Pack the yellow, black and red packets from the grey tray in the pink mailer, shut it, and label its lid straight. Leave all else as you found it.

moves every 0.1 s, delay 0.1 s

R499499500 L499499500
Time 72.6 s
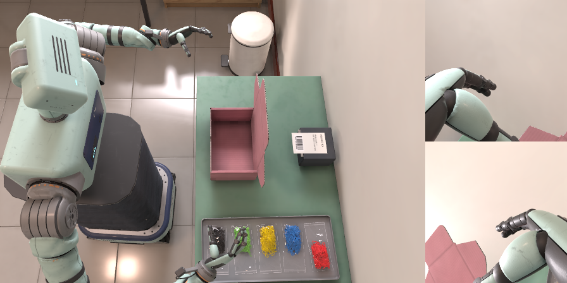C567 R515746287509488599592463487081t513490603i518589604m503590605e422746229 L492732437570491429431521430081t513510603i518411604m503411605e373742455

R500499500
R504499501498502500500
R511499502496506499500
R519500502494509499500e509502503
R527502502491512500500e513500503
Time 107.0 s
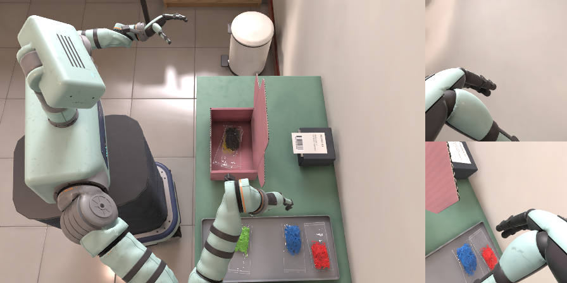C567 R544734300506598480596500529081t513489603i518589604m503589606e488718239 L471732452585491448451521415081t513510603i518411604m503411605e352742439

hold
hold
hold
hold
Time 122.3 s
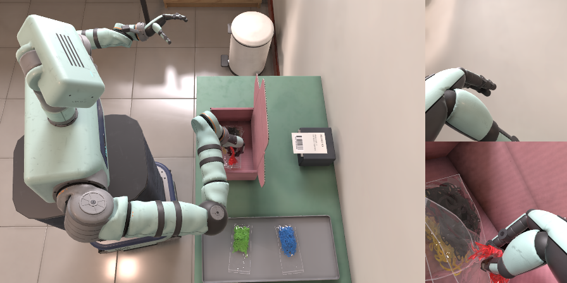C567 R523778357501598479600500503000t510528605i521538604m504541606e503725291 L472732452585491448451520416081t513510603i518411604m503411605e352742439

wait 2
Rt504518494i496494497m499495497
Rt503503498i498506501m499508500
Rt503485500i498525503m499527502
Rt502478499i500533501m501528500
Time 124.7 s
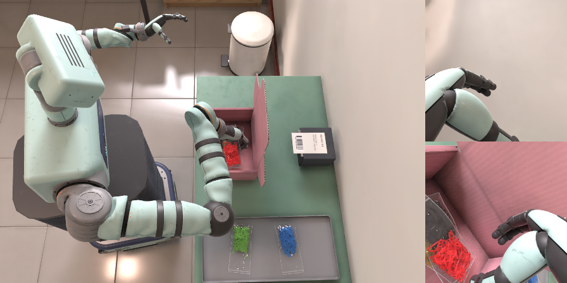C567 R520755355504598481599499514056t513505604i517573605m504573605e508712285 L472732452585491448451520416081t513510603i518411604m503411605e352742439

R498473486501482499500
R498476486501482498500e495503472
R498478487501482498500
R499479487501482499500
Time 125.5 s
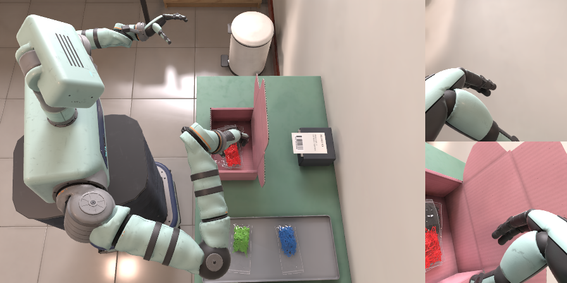C567 R520735344518598491574492567056t513505604i517573605m504573605e503711260 L472732452585491448451520416081t513510603i518411604m503411605e352742439

R501485489502482499500
R501486489502482498500
R502487490502482498500e489506482
R502488490502482498500e489507484
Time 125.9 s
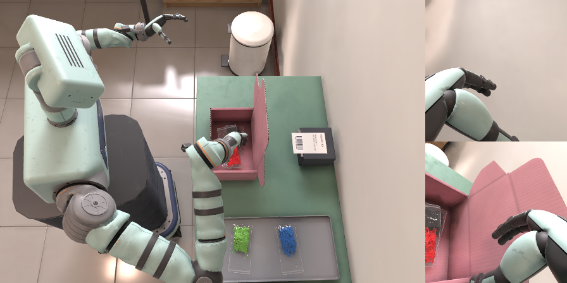C567 R520730341521598499556489582056t513505604i517573605m504573605e498712251 L472732452585491448451520416081t513510603i518411604m503411605e352742439

R503489490502482498500
R503490491502482498500
R503491491502482498500
R504491492502482497500
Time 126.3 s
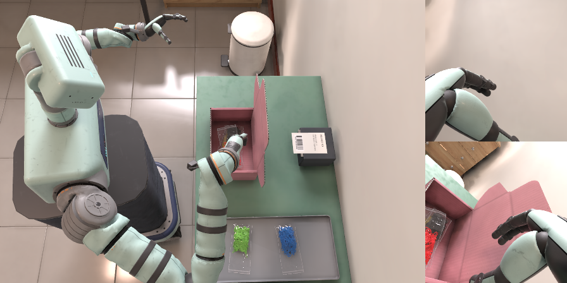C567 R522725337523597508530485594056t513505604i517573605m504573605e494714244 L472732452585491448451520416081t513510603i518411604m503411605e352742439

R505491492502482497500
R506492492501482498500
R507492493501482498500e500506503
R508493493502482498500
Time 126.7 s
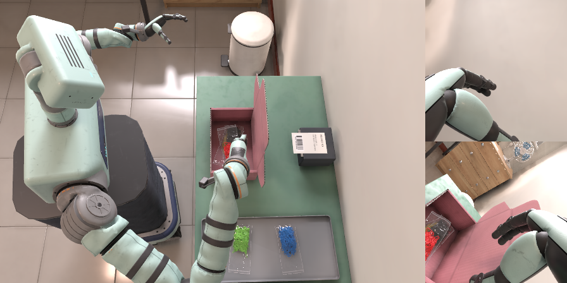C567 R525722334523596517503482598056t513505604i517573605m504573605e492716243 L472732452585491448451520416081t513510603i518411604m503411605e352742439

R510494493502482498500
R512494494501482498500
R513495494501482498500
R515496495502482498500
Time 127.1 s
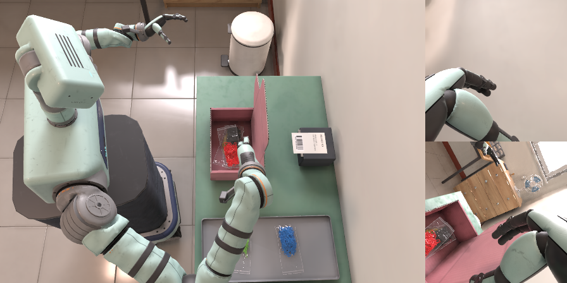C567 R531719331519595527471479594056t513505604i517573605m504573605e495716247 L472732452585491448451520416081t513510603i518411604m503411605e352742439

R517497495502482497500
R517498496501482497500
R515502496501484498500
R511510497501489499500
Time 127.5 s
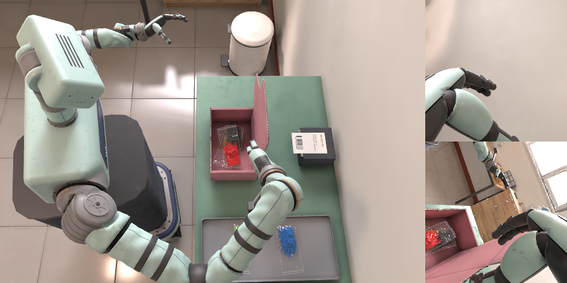C567 R538719330514593533449478583056t513505604i517573605m504573605e499715254 L472732452585491448451520415081t513510603i518411604m503411605e352742439

R506513498500493499500
R502507499
hold
R499498499
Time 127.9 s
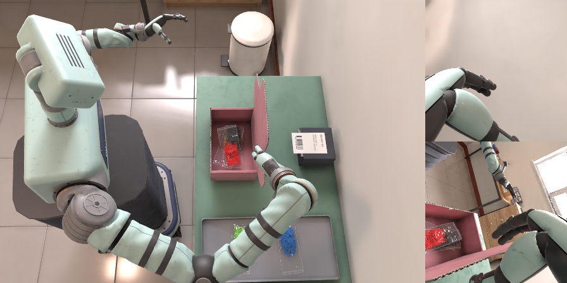C567 R540723330511593535441478578056t513505604i517573605m504573605e500716257 L472732452585491448451520416081t513510603i518411604m503411605e352742439

hold
L499499499501500500500
L501500497505500501500
L505502494513501504500
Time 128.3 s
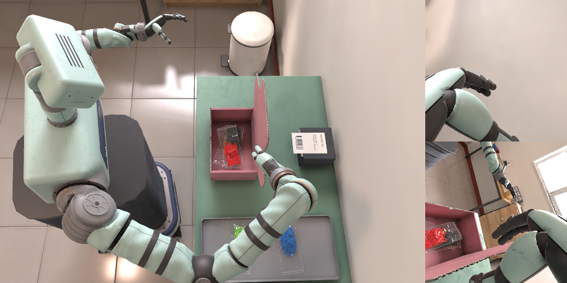C567 R540723330512593535441478578056t513505604i517573605m504573605e500716256 L472732451585492448451522416081t513510603i518411604m503411605e353741439

L509504492523502507500
L512508490534503508500
L514511489545504509500
L515512492555504509500
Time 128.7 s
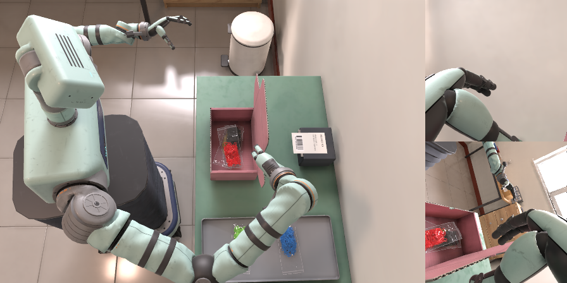C567 R540723330512593535442478578056t513505604i517573605m504573605e500716256 L477737448582524449444548433081t513510603i518411604m503411605e356736449

L516512496564505508500
L518509502573506506500
L519503508580508503500
L519496509582511500500
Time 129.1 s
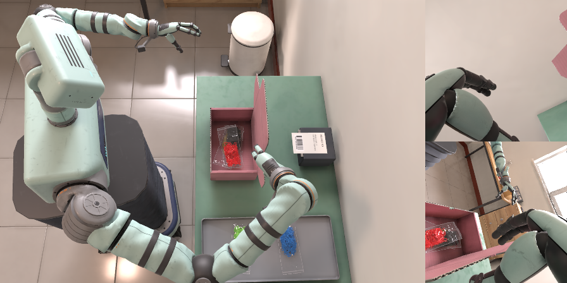C567 R540723330512593535442478578056t513505604i517573605m504573605e500716256 L484744449574567494434574508081t513510603i518411604m503411605e366722464

L520490506581514498500
L521482502582517496500
L523471497585519491500
L528440493586513476500e540448510
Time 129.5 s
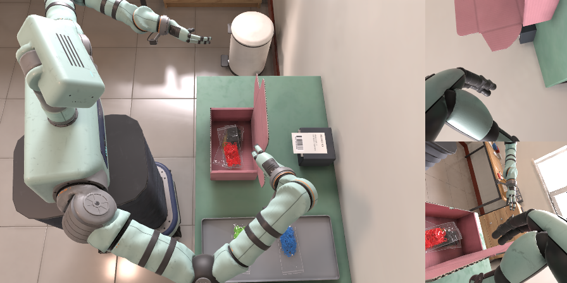C567 R540723330512593535442478578056t513505604i517573605m504573605e500716256 L495737453582531548448508585081t513510603i518411604m503411605e383697475

L524396486574504453500e530467504
L502367471556501436500e519483501
L468363452544503427500e513491501
L434377438541506421500e514492500
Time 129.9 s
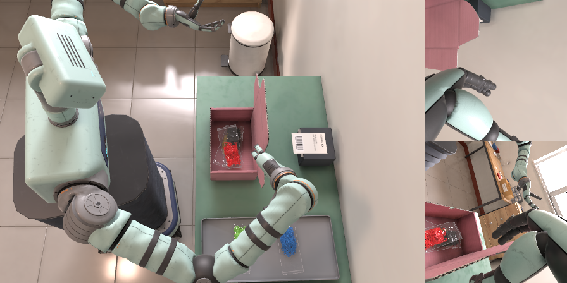C567 R540723330512593535442478578056t513505604i517573605m504573605e500716256 L500688443564427523434464566081t513510603i518411604m503410605e393687476

L410400438548500413500e513487499
L403435448552485403500e512486499
L412473460547476397500e511485498
L430506473537478397500
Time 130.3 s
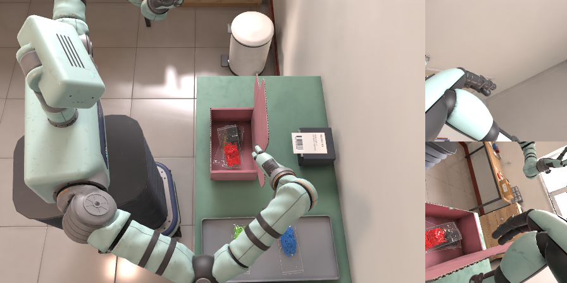C567 R540723330512593535442478578056t513505604i517573605m504573605e500716256 L456652412439446442421538549081t513510603i518411604m503410605e397682476

L452528486530486402500
L474537499526494410500
L493535511523501420500
L505528519521506433500
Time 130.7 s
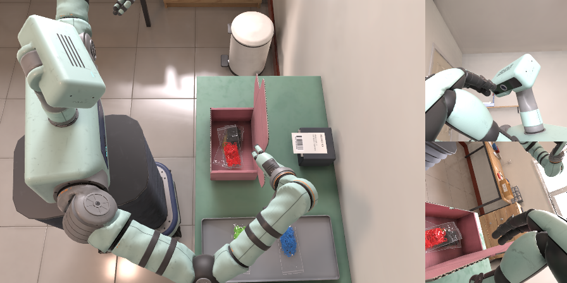C567 R540723330512593535442478578056t513505604i517573605m504573605e500716256 L444671410456564436503572570081t513510603i518411604m503410605e400678475

L512520523520508445500
L514512523517508456500
L513505520514507468500
L509500515510505479500
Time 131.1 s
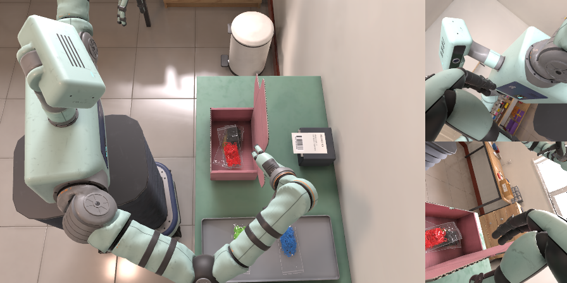C567 R540723330512593535442478578056t513505604i517573605m504573605e500716256 L451678420501591459546536581081t513510603i518411604m503410605e400674474

L504498508506502488500
hold
hold
hold
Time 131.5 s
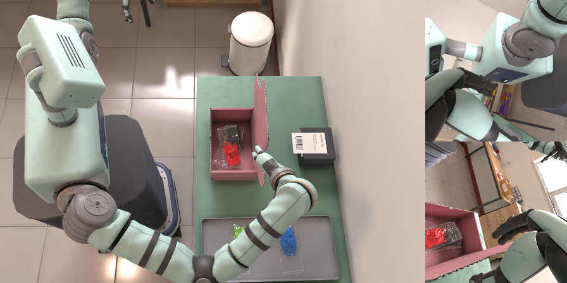C567 R540723330512593535442478578056t513505604i517573605m504573605e500716256 L454679423514593466553522582081t513510603i518411604m503410605e400674474

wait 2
L497498499
L496498498
L497498499
hold
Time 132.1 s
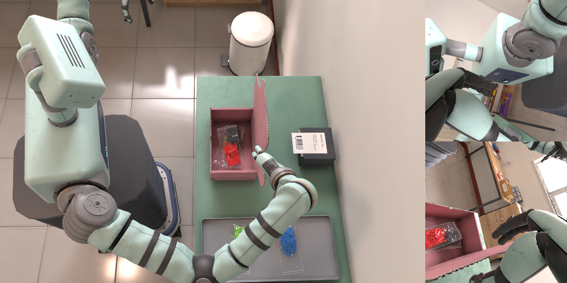C567 R540723330512593535442478578056t513505604i517573605m504573605e500716256 L453678423514593466553522582081t513510603i518411604m503410605e400674474

hold
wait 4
L504508510499502498500t500495501i500505501m500506500e503508503
L511518521497503497500t500489501i500511501m500511500
L517525529496503496500t500489501i500512501m500512500
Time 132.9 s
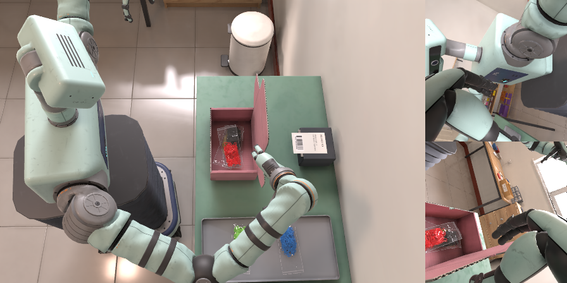C567 R540723330512593535442478578056t513505604i517573605m504573605e500716256 L456682428516592463555523580077t513506604i518417605m504416605e401678475

L520529534496503495500t500491500i500508500m500507500
L522529534497503495500t500491501i500504501
L526529531498503496500t500499500i500501500m500502500
L534526524499503498500t500497500i500501500
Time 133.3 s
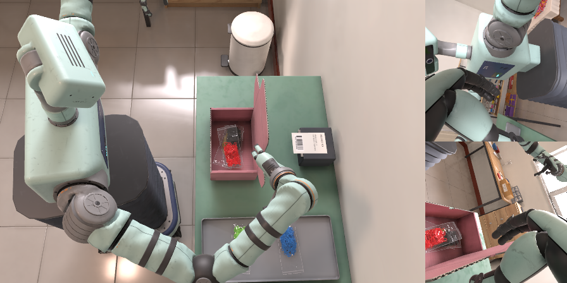C567 R540723330512593535442478578056t513505604i517573605m504573605e500716256 L465694441519588457560524576060t513496605i518424606m504423605e406683477

L542523515501503500500t500486499i500509500m500505500
L548519505503502503500t499500500i500499500m500502500
L551514497504501505500t500498500i500501500m500502500
L551508490505500506500t500506500i500498499
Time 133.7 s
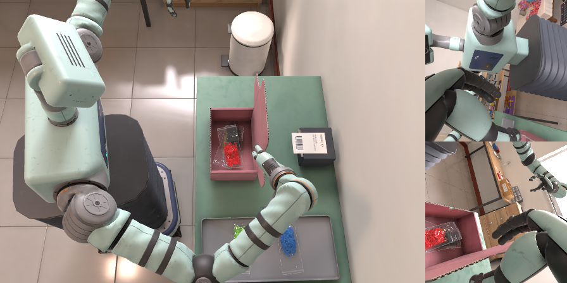C567 R540723330512593535442478578056t513505604i517573605m504573605e500716256 L487705447513589457563526573052t513491605i518427606m504426605e430693475

L551505485505499507500e558490475
L550504481505499507500e556480469
L548504479505499506500e554477463
L544504477505499504500e549482459
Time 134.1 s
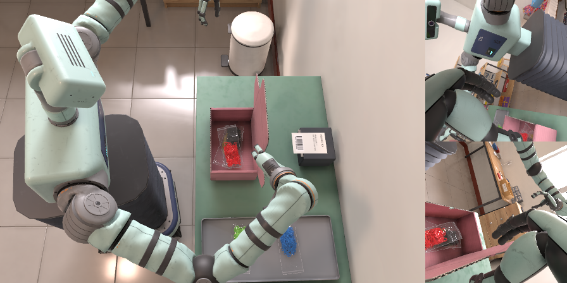C567 R540723330512593535442478578056t513505604i517573605m504573605e500716256 L506708441503592461560529575055t513494605i518427605m504426605e454686463

L539504475504499503500e545483454
L535504471503498501500e539486453
L533505465503497498500e534495453
L527506457502496496500e524501466
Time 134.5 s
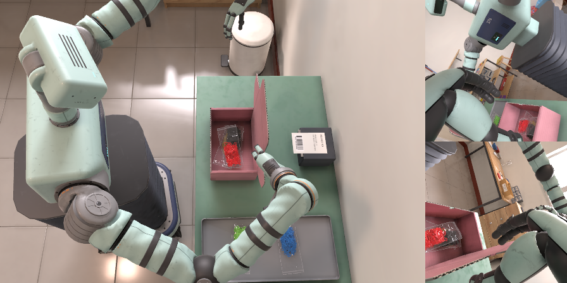C567 R541723330512593535442478578056t513505604i517573605m504573605e500716256 L524712430499594466557529577055t513494605i518427605m504426605e471681444

L521507452500496495500e511498479
L516510451499496493500e506493488
L515511452499496492500e503490488
L511514460499496493500e504490488
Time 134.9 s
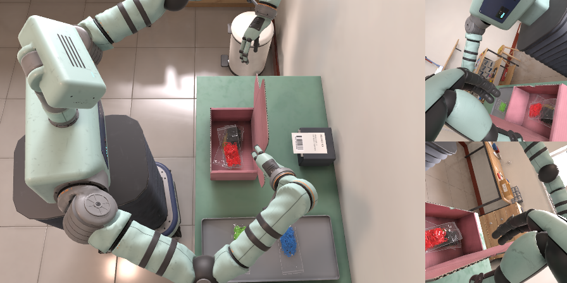C567 R540723330512593535442478578056t513505604i517573605m504573605e500716256 L534716410507594466555525580055t513494605i518427605m504426605e474678438

L506519473499497495500e504496490
L503515486e504502492
L500506495500499498500
hold
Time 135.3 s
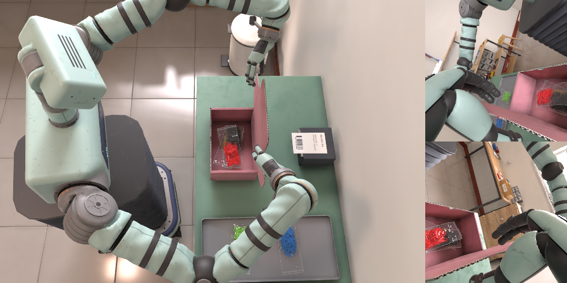C567 R540724329512593535442478578056t513505604i517573605m504573605e500717256 L538724400513593466554522582055t513494605i518427605m504426605e475676435

hold
hold
hold
hold
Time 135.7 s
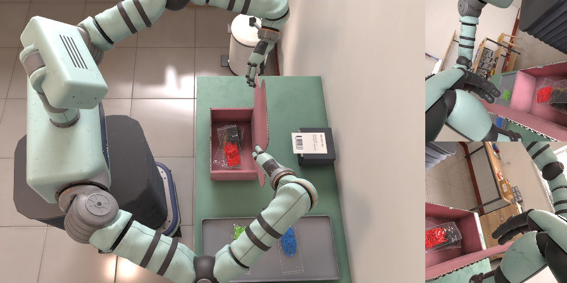C567 R540723329512593535442478578056t513505604i517573605m504573605e500716256 L538723400514593466553522582055t513494605i518427605m504426605e475676435

hold
hold
L496496504494495502500
L495493507488490504500
L495492509487488505500
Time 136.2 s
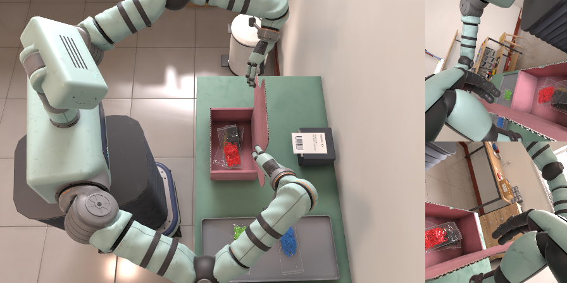C567 R540723329512593535442478578056t513505604i517573605m504573605e500716256 L538722400514591461548528583055t513494605i518427605m504426605e473676439

L495492509487488505500
L495493508487488505500
L496493507487488505500
L496493507486488505500
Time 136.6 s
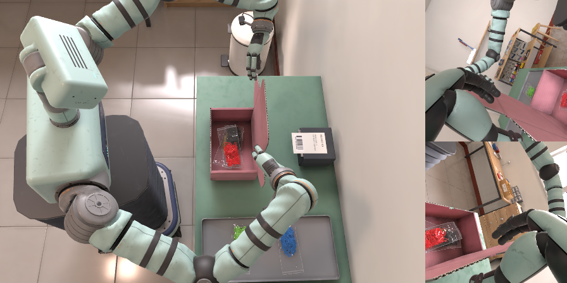C567 R540723330512593535442478578056t513505604i517573605m504573605e500716256 L536719404516583447530547583055t513494605i518427605m504426605e467678448

L495493507486488505500
L495493507487488505500
L495493507487489504500
L495493507487489504500
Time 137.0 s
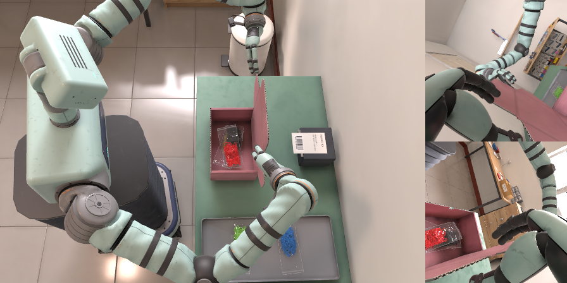C567 R540723330512593535442478578056t513505604i517573605m504573605e500716256 L535717406521572434511565575055t513494605i518427605m504426605e460680456

L495493507487488505500
L495493506487488505500
L495493506487489505500
L495493506487489505500
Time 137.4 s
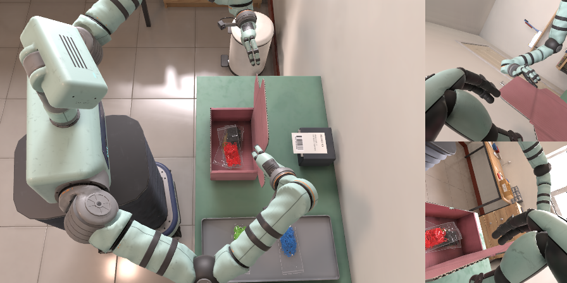C567 R540723330512593535442478578056t513505604i517573605m504573605e500716256 L534714409530560426494579561055t513494605i518427605m504426605e452682463

L495493506487488505500
L495493506487488505500
L495493506487488504500
L496493506486488504500
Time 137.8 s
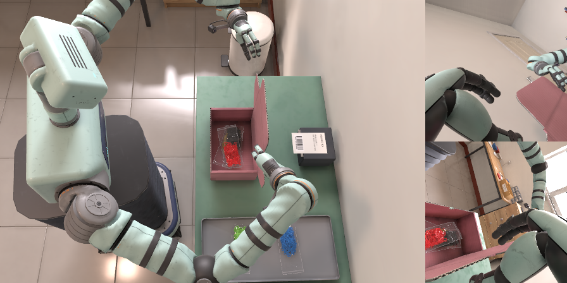C567 R540723330512593535442478578056t513505604i517573605m504573605e500716256 L532711412540547421478588542055t513494605i518427605m504426605e444683468

L496493506486489505500
L495493506487489505500
L495493505487488504500
L495493505487488504500
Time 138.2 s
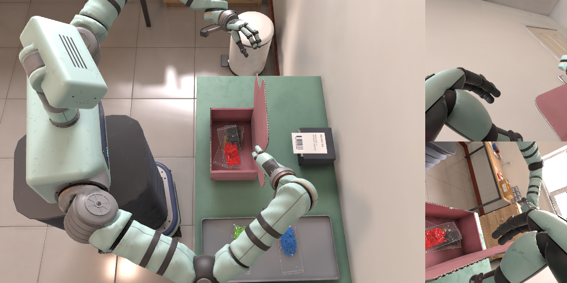C567 R540723330512593535442478578056t513505604i517573605m504573605e500716256 L531708415551534421466592518055t513494605i518427605m504426605e437686472

L495493505487488505500e490500504
L495492505487488505500e491499503
L495492504487489504500e490503504
L495493505487488504500
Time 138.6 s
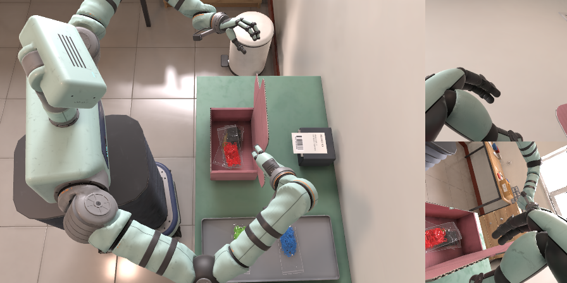C567 R540723330512593535441478578056t513505604i517573605m504573605e500716256 L530705418563523426458590492055t513494605i518427605m504426605e432686474

L496493505487488505500
L496493504487488505500
L496492505487488504500
L496492505487488504500
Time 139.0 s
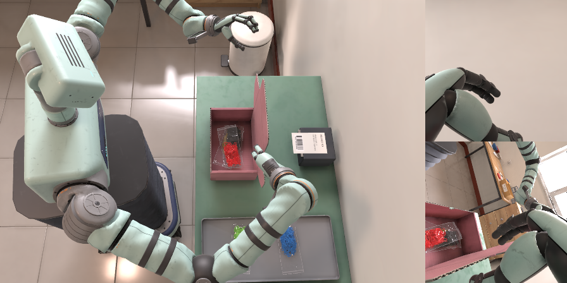C567 R540723330512593535442478578056t513505604i517573605m504573605e500716256 L529702421575514435456583466055t513494605i518427605m504426605e428687475

L495492504487488505500
L495492504487488505500
L496492504487488505500
L496492504487488505500
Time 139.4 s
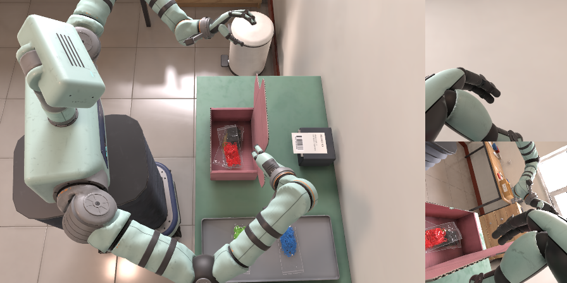C567 R540723330512593535442478578056t513505604i517573605m504573605e500716256 L527698424586507449459569440055t513494605i518427605m504426605e428687475

L496492504488488505500
L496492504488488505500
L496493504488489504500
L497495502492493502500
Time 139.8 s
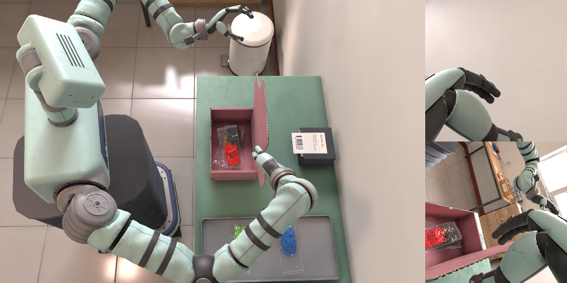C567 R540723330512593535442478578056t513505604i517573605m504573605e500716256 L526696426593505464467553422055t513494605i518427605m504426605e430688475

hold
hold
L499499500
hold
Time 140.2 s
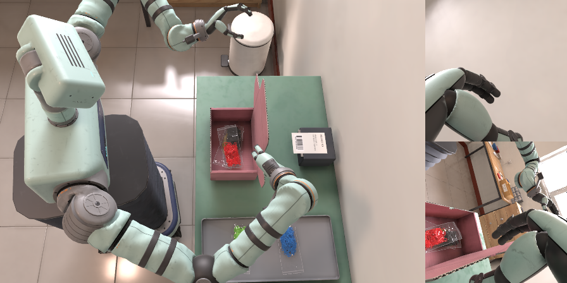C567 R540723330512593535442478578056t513505604i517573605m504573605e500716256 L526695426594505466468551420055t513494605i518427605m504426605e430688475

L501498502498499501500e504497498
L506496506493498501500
L512495513486496500500
L518494520477493500500
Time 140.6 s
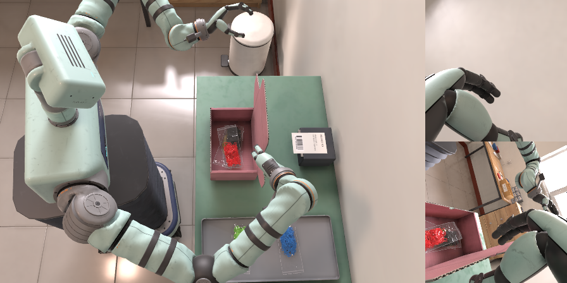C567 R540723330512593535442478578056t513505604i517573605m504573605e500716256 L528695429595503468470544415055t513494605i518427605m504426605e432687474

L522494526469490500500
L524495532462488499500
L524498535454485498500
L523503536447482497500e523510490
